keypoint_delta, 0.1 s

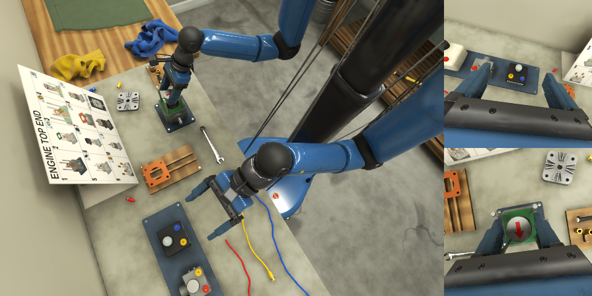R -169 717 518, -42 88 -23, -47 0 88, 56. L -27 603 81, -68 59 -44, -54 0 84, 94. Base. Camera 853, 3 92 40, 100 -3 0

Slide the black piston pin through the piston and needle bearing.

B500500500
